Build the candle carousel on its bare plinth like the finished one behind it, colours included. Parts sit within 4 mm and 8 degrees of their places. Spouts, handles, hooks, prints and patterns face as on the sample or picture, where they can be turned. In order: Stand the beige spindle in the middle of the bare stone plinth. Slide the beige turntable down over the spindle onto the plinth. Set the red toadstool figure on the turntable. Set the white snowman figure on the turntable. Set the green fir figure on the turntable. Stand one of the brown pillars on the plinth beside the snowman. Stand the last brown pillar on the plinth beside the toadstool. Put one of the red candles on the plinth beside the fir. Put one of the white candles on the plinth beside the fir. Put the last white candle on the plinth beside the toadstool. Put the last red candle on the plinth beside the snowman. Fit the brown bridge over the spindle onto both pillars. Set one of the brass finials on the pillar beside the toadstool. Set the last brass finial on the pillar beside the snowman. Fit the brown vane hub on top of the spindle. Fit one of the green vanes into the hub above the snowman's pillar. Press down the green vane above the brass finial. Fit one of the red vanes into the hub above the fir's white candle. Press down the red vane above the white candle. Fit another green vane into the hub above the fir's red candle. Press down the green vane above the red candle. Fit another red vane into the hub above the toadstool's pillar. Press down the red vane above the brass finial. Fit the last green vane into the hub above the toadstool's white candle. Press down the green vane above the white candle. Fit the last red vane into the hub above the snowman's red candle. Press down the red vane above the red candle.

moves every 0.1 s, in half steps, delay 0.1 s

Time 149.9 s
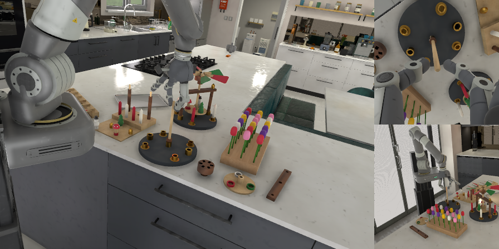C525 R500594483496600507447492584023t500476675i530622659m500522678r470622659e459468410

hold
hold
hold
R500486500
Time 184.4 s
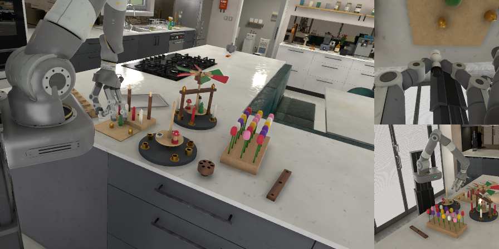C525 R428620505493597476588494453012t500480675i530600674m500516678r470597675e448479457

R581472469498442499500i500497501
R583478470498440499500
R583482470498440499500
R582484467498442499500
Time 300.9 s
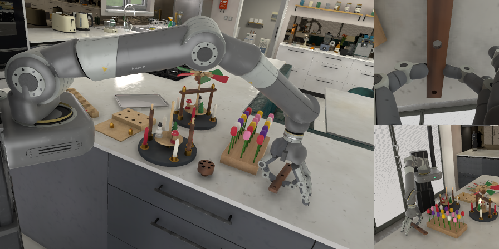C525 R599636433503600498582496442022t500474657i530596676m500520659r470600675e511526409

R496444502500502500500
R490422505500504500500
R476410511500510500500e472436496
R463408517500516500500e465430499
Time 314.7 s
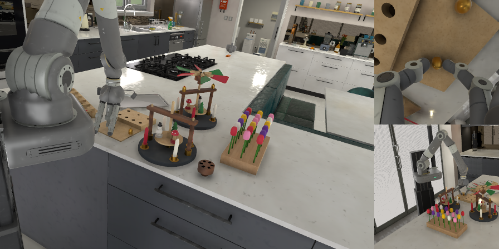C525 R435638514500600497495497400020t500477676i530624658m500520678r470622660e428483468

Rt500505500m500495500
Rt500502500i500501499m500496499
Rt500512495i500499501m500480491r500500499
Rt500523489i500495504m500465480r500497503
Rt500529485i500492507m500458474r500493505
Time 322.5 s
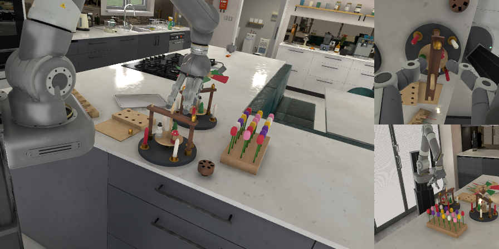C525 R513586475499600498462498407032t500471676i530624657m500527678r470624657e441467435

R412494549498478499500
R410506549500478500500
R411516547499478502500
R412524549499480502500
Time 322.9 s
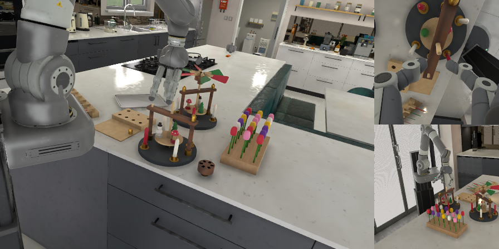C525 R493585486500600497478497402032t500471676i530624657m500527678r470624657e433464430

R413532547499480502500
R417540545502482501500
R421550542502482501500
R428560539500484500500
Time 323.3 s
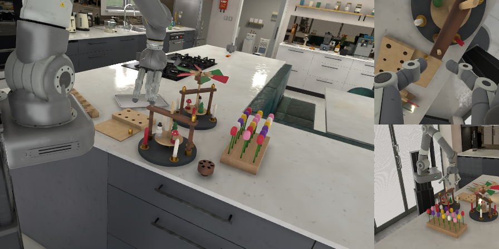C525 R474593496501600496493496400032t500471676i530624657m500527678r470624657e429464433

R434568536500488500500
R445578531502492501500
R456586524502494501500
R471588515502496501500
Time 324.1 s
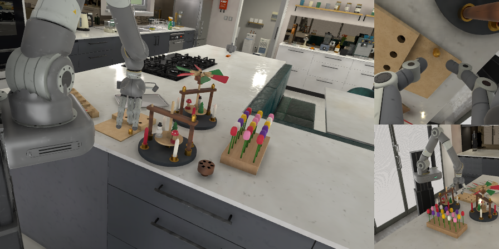C525 R457625505501600496503496400032t500471676i530624657m500527678r470624657e430475457

hold
hold
R500500500
hold
R500508500
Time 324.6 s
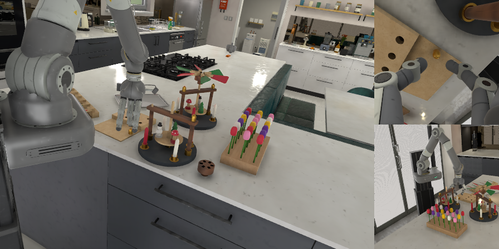C525 R457627505501600496503496400032t500471676i530624657m500527678r470624657e430476458

R499520497
R499532497
R499542497499500502500
R501540498
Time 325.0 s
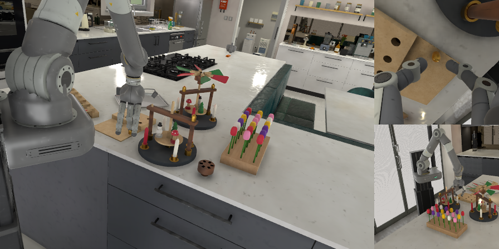C525 R457632505500600496503496400032t500471676i530624657m500527678r470624657e431478461

R500530500
R500516500
hold
hold
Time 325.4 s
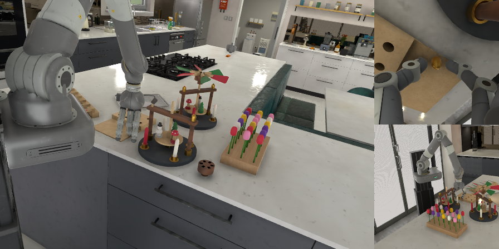C525 R457638505500600496503496400032t500471676i530624657m500527678r470624657e433482466

hold
Rt500505500m500496500
hold
Rt500506500m500496500
Rt500505500m500496500
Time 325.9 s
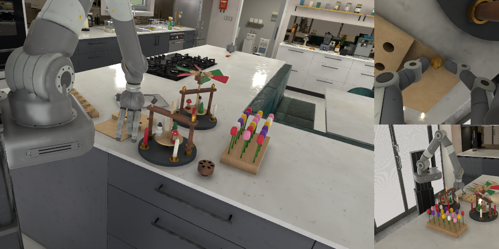C525 R457638505500600496503496400026t500475676i530624657m500524678r470624657e433482466

Rt500505500m500496500
Rt500505500m500496500
Rt500505500m500496500
Rt500502500m500496500
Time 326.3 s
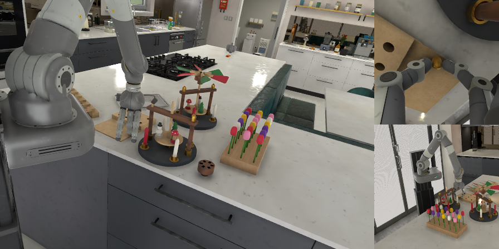C525 R457638505500600496503496400016t500480676i530624657m500520678r470624657e433482466

Rt500506498m500492497r500499501
Rt500516493i500496503m500476489r500496504
Rt500526486i500493506m500462478r500493506
Rt500529485i500493506m500459476r500492506
Ri500492506m500459476r500492506
Ri500492506r500492506
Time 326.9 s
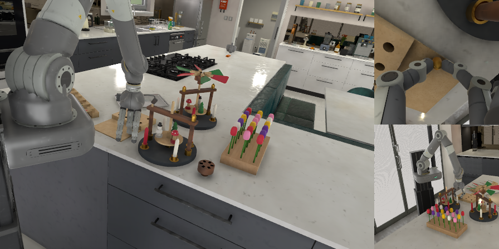C525 R457638505500600496503496400011t500483675i530619662m500518677r470618662e433482466

Ri500492506r500492505
Ri500492505r500492505
Ri500492505r500492505
R500492500r500492505
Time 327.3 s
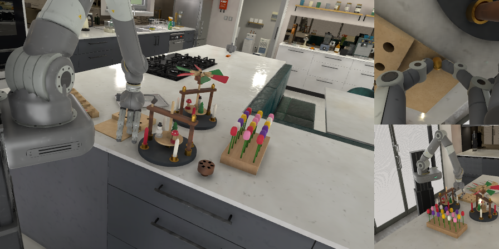C525 R457638505500600496503496400011t500483675i530609669m500517677r470608669e433482466

R500480500i500494503r500492505
R501456498r500492504
R505430496500502500500i500495502
R513412491500508500500i500495502
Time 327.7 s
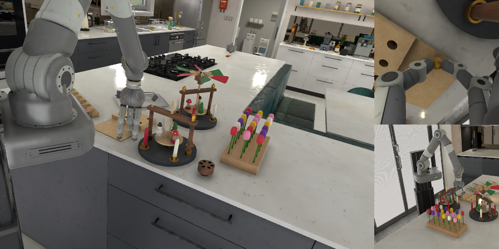C525 R458631505500600496503496400011t500483675i530601674m500517677r470598675e431477459

R524406484500516500500i500495502r500497501
R535406482498522499500
R543408477497526501500
R548412473499530502500
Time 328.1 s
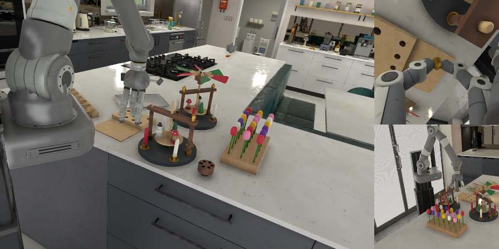C525 R462612502500600497492497400011t500483675i530596676m500517677r470595676e428470448

R554416471500532500500
R554430471498530499500
R548452473497526501500
R536476480497518501500
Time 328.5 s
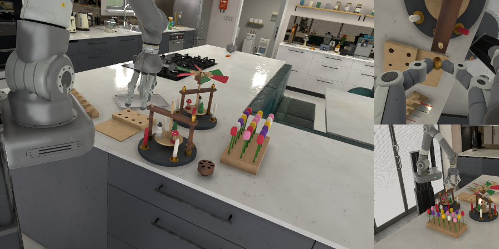C525 R473594496499600497469497405011t500483675i530595676m500517677r470594676e428464435

R524500489500508500500
R510510495500504500500
hold
R500502500
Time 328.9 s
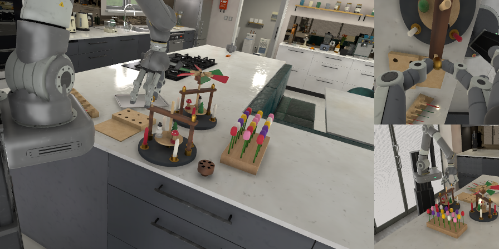C525 R479592493498600497461496408011t500483675i530595676m500517677r470594676e429464434

hold
hold
R502506501497498498500
R502510504
R501514503
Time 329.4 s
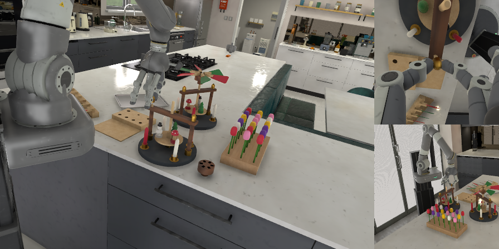C525 R479593493499600496461495408011t500483675i530595676m500517677r470594676e429465435

R500512500498500499500
R501512498
R502512501
R500514500
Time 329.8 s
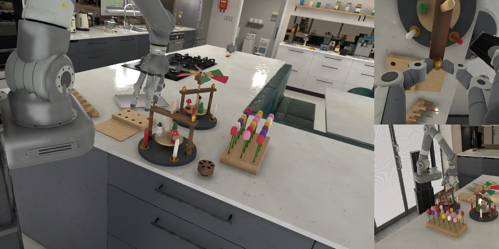C525 R479596493499600494461494408011t500483675i530595676m500517677r470594676e430466438

R501514498
R503512499
R500512500
R500514500
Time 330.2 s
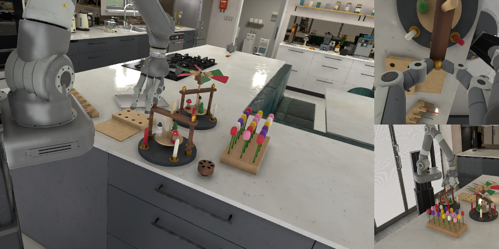C525 R479598493500600494461495408011t500484675i530595676m500518677r470594676e430466440

hold
R501512498500500500500
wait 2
R501514498
hold
R501510498
R501504498
R501502498
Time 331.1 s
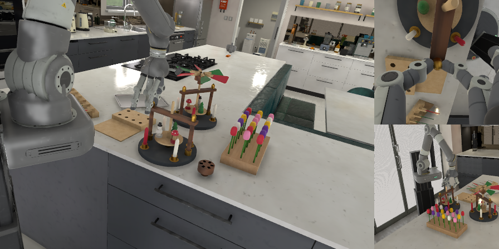C525 R480598493500600495461495408011t500484675i530595676m500518677r470594676e430466440

Rt500521490m500467484
R498502499t500507497m500488496
Rt500499500m500501500
Rt500498500m500502500
Rt500497500m500503500
Rt500496500m500503500
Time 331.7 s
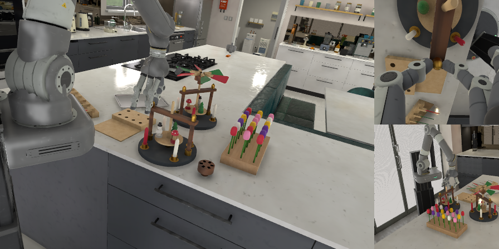C525 R479598493500600494461495408015t500481675i530595676m500520677r470594676e430466439

Rt500491500i500514493m500507500r500514493
Rt500492501i500520489m500505501r500517491
Ri500520488r500517490
Ri500515489r500516489
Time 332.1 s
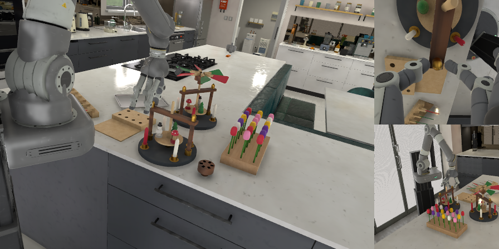C525 R479599493500600494461495408028t500474675i530607670m500526678r470605671e430466439

Ri500510492r500513490
Rt500499500i500507494r500510492
Rr500506495
Ri500502498
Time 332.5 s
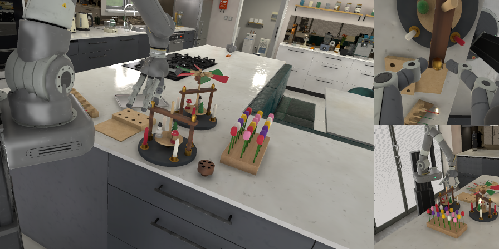C525 R479598493500600494461495408031t500472676i530622659m500527678r470621660e430466439

hold
R500498500i500501499
R500486500
R503470499t500496500m500504500
R510452492t500487500m500512500
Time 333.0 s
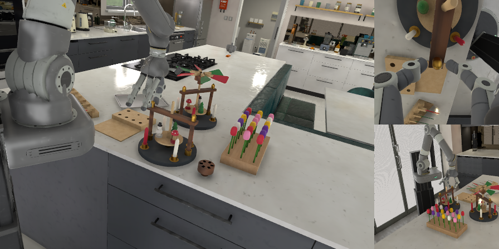C525 R479597493500600494461495408032t500472676i530624657m500527678r470624657e430466439

R518440483t500480500m500520500
R540442466500498500500t500482500
R564452448
R577466438502498501500
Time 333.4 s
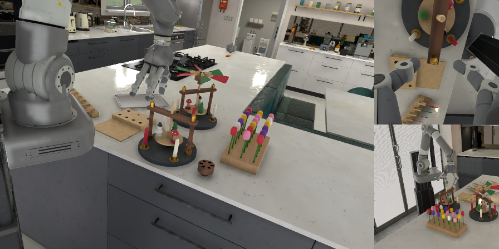C525 R484585489500600495462495408064t500456676i530624657m500543678r470624657e429463430

R581480436502498501500
R581494433500498500500m500501500
R581506433500498500500
R582518434500498500500
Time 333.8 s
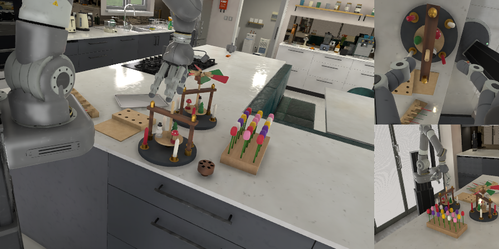C525 R502580475499600496464496407073t500450676i530624657m500547678r470624657e433463427

R580528434500496500500
R575538438
R571550443
R565564446
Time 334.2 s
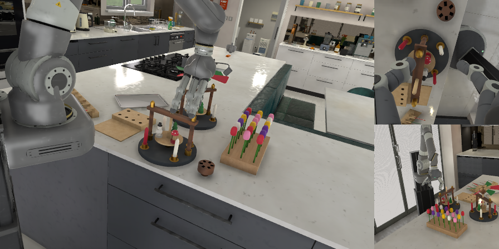C525 R519586460499600496466496406074t500450676i530624657m500547678r470624657e442466432

R558574454501498498500
R547586463
R535592470
R523594482
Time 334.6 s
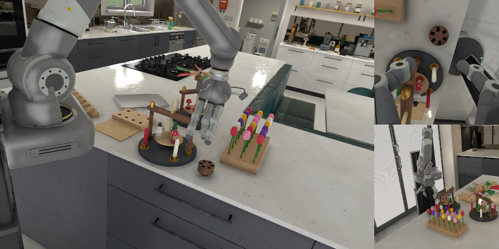C525 R532603450498600497467496406074t500450676i530624657m500547678r470624657e456473439

R514588490
R506566494
R502540501
R499518502
